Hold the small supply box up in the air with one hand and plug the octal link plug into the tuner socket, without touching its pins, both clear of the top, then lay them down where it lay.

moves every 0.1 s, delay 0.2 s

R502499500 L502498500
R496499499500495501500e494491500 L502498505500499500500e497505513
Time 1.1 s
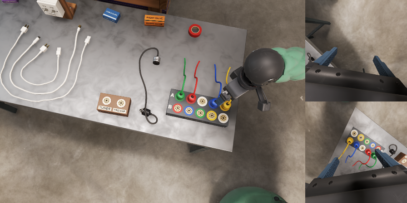C574 R568681310500600500416500446110e687668328 L460682210500600500416500446110e486668093

R488499498501487501500e492475502 L501498514500498500500e495504521
R480498499501478502500e488461502 L500499524500496499500e493503530
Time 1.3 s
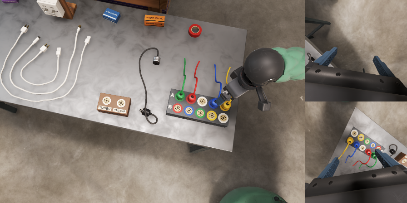C574 R568681310500600500416500445110e687668328 L460682211500600500416500446110e485668093

R474500499501471503500e484459500 L500499531500495498500e492501535
R471501499502468503500e478474497 L501500535500495498500e492498538
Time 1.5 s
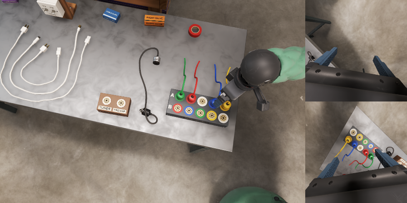C574 R565682310499600501424500435110e686662328 L460682215501600500417500444110e485668096

R471501499503468503500e473493493 L501500535500495499500e492493538
R470502498503468503500e472500492 L502500536500494499500e493492538
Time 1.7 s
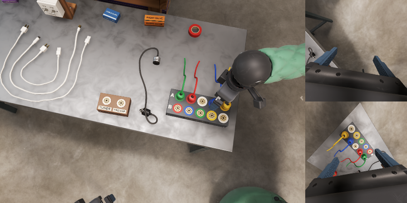C574 R558682309497600501441499419110e684653329 L460682222503600499419502441110e483667103

R471504498503468503500e472502492 L502500535500494499500e495495538
R472505498504468503500e473503491 L501501534500495499500e496499541
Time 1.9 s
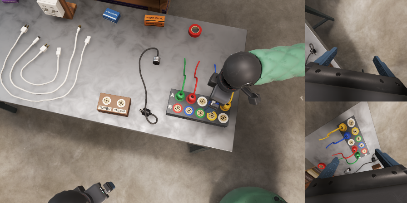C574 R553683309496600502457500410110e679650328 L460683228504600499421502439110e481665110

R472506498505467503500e473503491 L501502536500495499500e497497541
R473507498505468502500e473504490 L501502535500494499500e498497540
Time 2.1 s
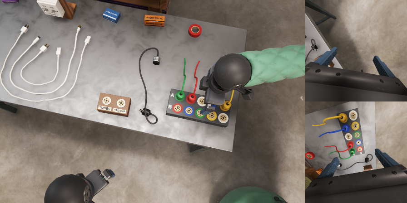C574 R544684309492600503487502401110e674650326 L459683238505600499425503434110e480663117

R473507498505468502500e473503490 L501502535500494499500e500502542
R474508498505469502500e475504490 L501504534500494499500e502507543
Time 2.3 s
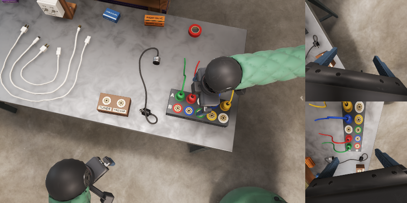C574 R538686309490599504512505401110e669650325 L459685246506600499428503431110e479662124

R475509498506468502500e475509489 L501505534500494498500e503507543
R476510498506468502500e474514488 L501505534499494498500
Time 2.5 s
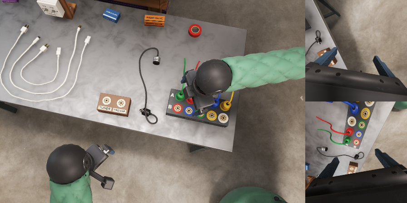C574 R532688308488599505535509407110e665650323 L459686254507600498431504428110e479662132

R477511498506468502500 L501505534499494499500
R478511499507469502500 L502506534500495499500
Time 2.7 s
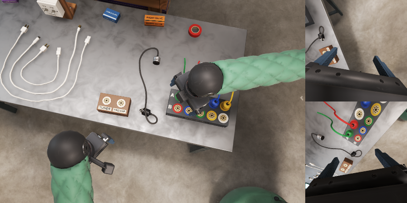C574 R526691308485599506557513419110e660651321 L459687262510600498435505425110e479663140

R478512498508469501500 L502508534500494499500
R479512498508469501500 L502509534499493499500
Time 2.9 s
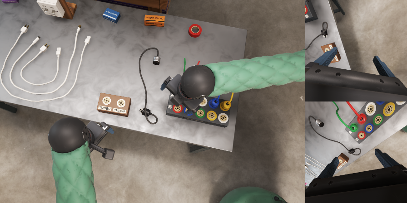C574 R520694308483598506575517436110e656653319 L458689270511599498438505422110e480663148

R480514498508468501472 L501509534499493499500
R483515500509469501500e483505490 L501510533499494499500
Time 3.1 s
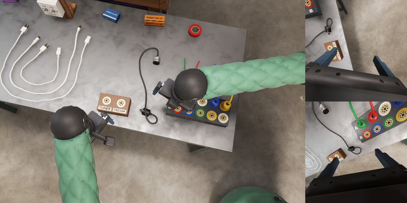C574 R515697307481598508588521457110e653653317 L458691277512599498442505419110e481665156

R483514499509469501500e481505489 L502511532499493498500
R484515498509468500500e483506489 L502512532499493498500
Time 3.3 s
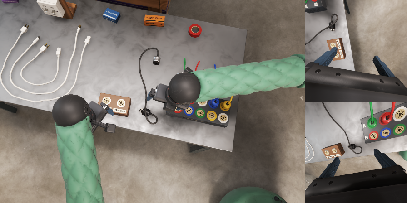C574 R510701307478597509595523480093e650655315 L458694285514599497446505416110e483665164

R486516499509469500500 L501514530499493499500
R488516499510470500500 L501516530499492499500
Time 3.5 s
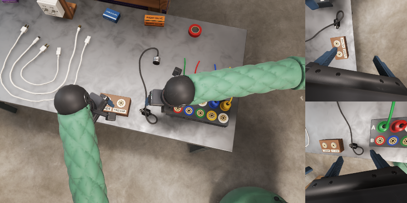C574 R506704307476597510597524506082e647654314 L458697292516599497451505413110e486666172

R489516499510469500500 L501518530498491498500
R491518499511469500500 L502521527498491498500
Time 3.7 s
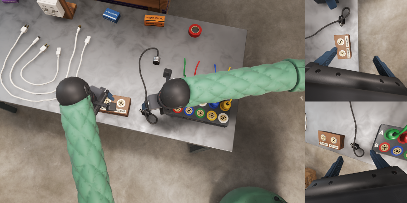C574 R503708307474596510593522530082e645655313 L458701299517598497456505410110e488667179

R492519499511469500500 L502523525498491498500
R494518499511470500500e490509493 L502525521498490498500
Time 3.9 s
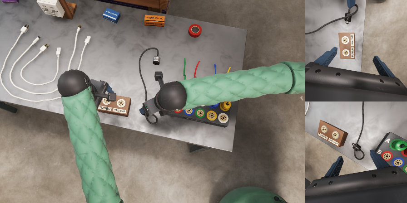C574 R501712307471595511583519553082e644657312 L458705306520598496462504407110e492667188

R496519500512470499500 L503528517498489498500
R497516500511473499500 L502527510497490498500
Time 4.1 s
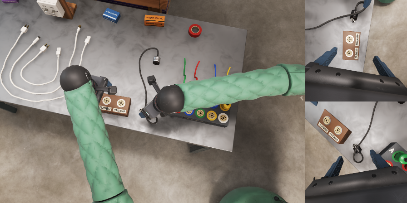C574 R499717307469594512568513572082e643658311 L458711311522597496469503405110e495668195

R499513499508480499500 L502521504498493499500
R501506499504488500500 L502512501499496500500
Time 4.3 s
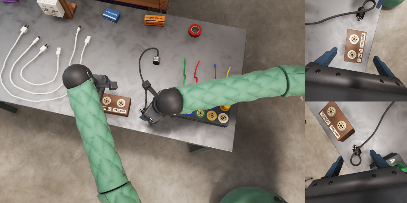C574 R498722307467593514550505586082e642659311 L458717314524597496477501403110e499670200

L502503499500498500500
R501498499
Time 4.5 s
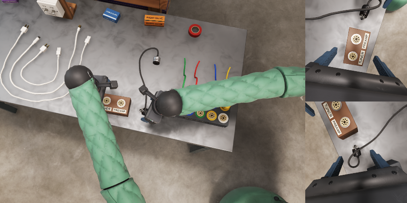C574 R497724307466593514539501592082e642660310 L458722315525597495482500402110e501671203

R501498499
hold
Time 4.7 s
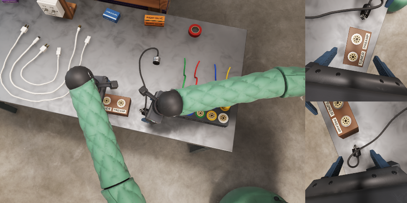C574 R497725307465593513537500593082e643660311 L458723315526597495483500401110e501672203

R502498500501500500500 L502498500
hold
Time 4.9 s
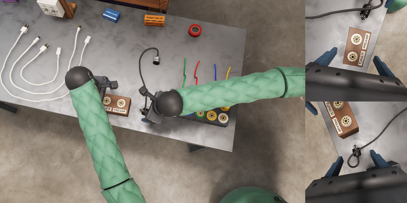C574 R497725307465593513537500593082e643660311 L458723315525597496483500402110e501672203

R501498500
L502505499
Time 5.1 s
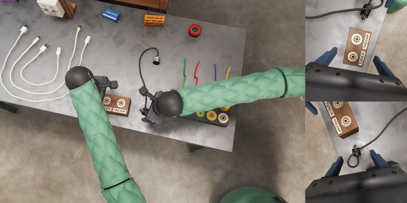C574 R497725307465593514537500593082e643660311 L458723315525597496483500402110e501672203

L502516498e512502518
L502526498e514506520
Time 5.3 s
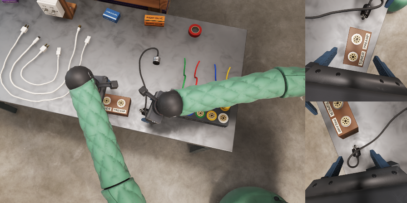C574 R497725307465593514537500593082e643660311 L458723315525597496483500402110e501672203

L501530499500500500467e517508522
L503528499
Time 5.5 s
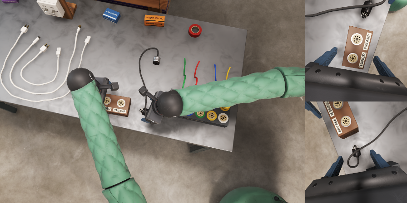C574 R497725307465593514537500593082e643660310 L458728315526597495483500402110e501673203

L502520499
L502510499500497500500
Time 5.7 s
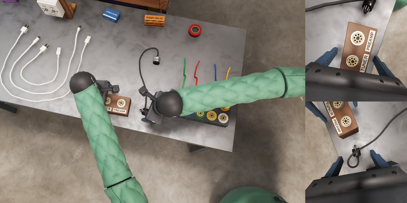C574 R497725307465593514537500593082e643660310 L458735315526596495483500402098e503675204

L502503498500492500500
L502499497500488498500
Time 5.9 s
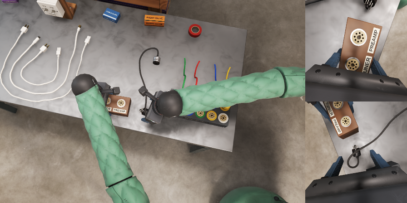C574 R497725307465593514537500593082e643660311 L458739315526596495483500401077e503677204

R501498499 L502498497500485496500
L502498497500483494500
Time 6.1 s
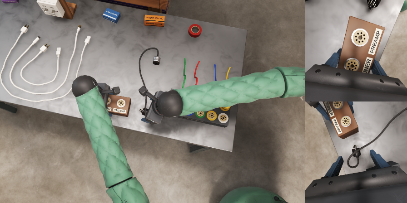C574 R497725307465593514537500593082e643660311 L458740315527596497490500400078e503678204

L502498497501483491500
L503497497502484489500
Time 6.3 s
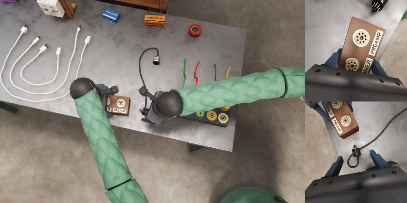C574 R497724307465593514537500593082e643660310 L458740315530595500502499400079e503680203

L504497497503486488500
L504497497503487486500
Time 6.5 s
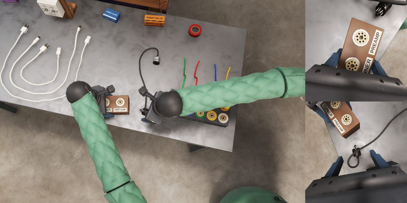C574 R497725307465593514537500593082e642660310 L458740314537593505514500401079e503681201

L504497498504488485500
L505497498505489485500
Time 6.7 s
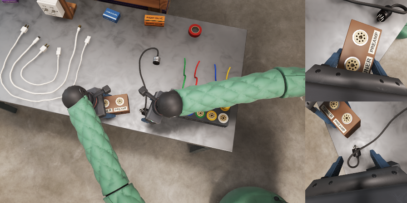C574 R497725307465593514537500593082e643660310 L458739314545589511524500403078e502683200

L504498497506490485500
L504497498507491485500
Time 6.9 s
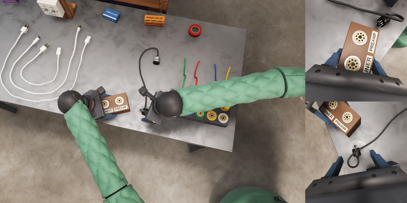C574 R497725307465593514537500593082e643660310 L459739314553583518532499405078e503685199

L504497498507492484500
L505498498506494485500
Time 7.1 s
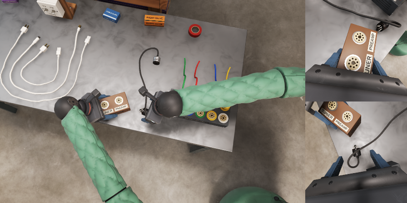C574 R497725307465593514537500593082e643660310 L459739314561575525538500408078e503687198

L505498498505496489500
L505499498504498493500
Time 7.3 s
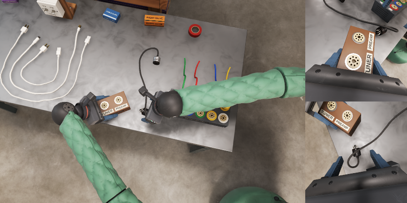C574 R497725307465593514537500593082e643660310 L459738314568566532543500410078e503689198

hold
L504498498500499499500
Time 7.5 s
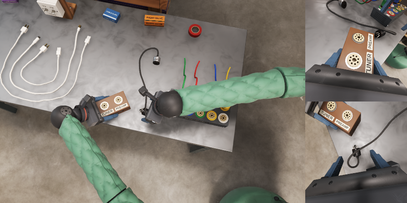C574 R497725307465593514537500593082e643660310 L459738314572560536545500410078e504690198

hold
hold
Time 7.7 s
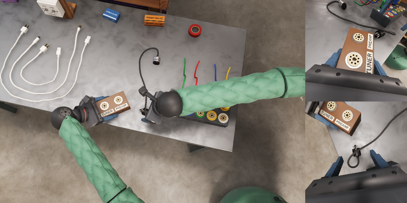C574 R497725307465593514537500593082e642660310 L460739314573559536545500410078e505691199

R501505500 L503497497500500500503
R499516500499500501500 L503497496
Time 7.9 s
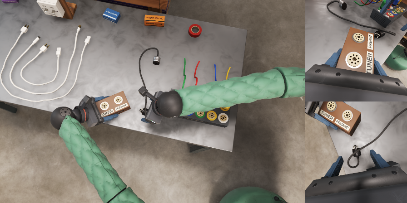C574 R497725307465593514537500593082e642660310 L460739314573559536545499411078e505691199

R497526501 L503497496501501500500
R496529501e486521487 L503498496501502500500
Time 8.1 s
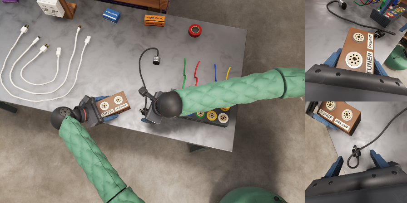C574 R497727307465593514537500593082e642661310 L459739314573559536544499410081e505690199

R497525501e487516488 L504496497500502501500
R499516500 L504496496
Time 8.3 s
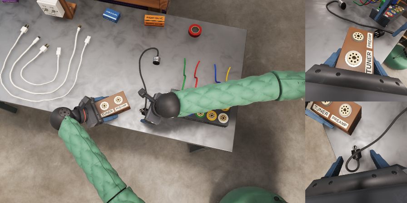C574 R496733307465593513537501593082e642665309 L459739313573558535543500410081e505690200

R501507500 L504496496500501500500
hold
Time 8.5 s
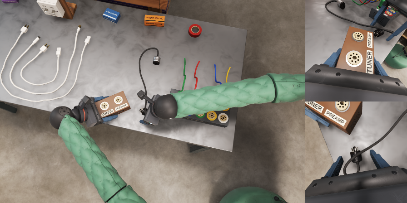C574 R495739307465593513537501593082e640667308 L459739313573559534542500409081e505689201

hold
R501498499500499500460 L506497496500500501460
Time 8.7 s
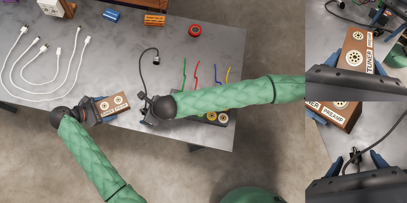C574 R495740307465593513537501593082e640668307 L459739313574558534541500409081e506688202

R500498499500499500460 L506497496500500500460
R501498499500500500460 L506497496500499500460
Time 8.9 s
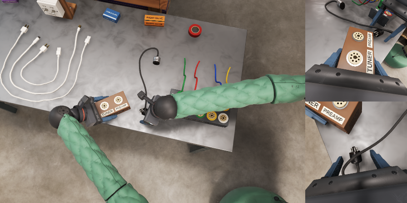C574 R495740307465593513537501593082e640668307 L459739313574559533541500409081e506687203

R502498500500500500460 L506497497500499500460
R502498500500500500460 L505497496500500500490
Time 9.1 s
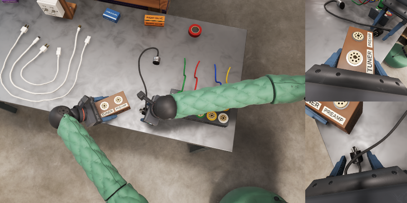C574 R494740307465593513536501593052e640668307 L459739313574558533542499409075e506687203

R501498500500500500460 L505497496500501501490
R501499499500500500490 L506497496500500500490
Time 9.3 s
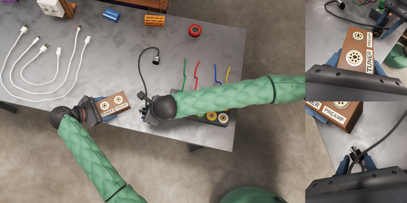C574 R495740307465593513536501593040e640668307 L459739313574558534542500409075e506688202

R501499499500500500490 L506497496500500500500
R501499499500500500490
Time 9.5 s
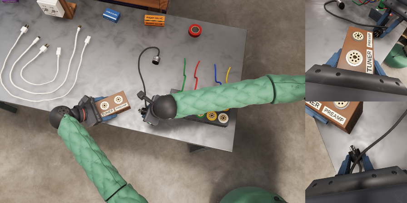C574 R495740308465593513536501593032e640668307 L459739313574558534542500409075e506688203

R501499499500500501490
hold
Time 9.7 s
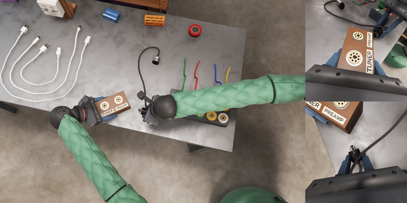C574 R495740307465593513536501593033e640668307 L459739313574558534542500409075e506688202

R501499499500500500500
hold
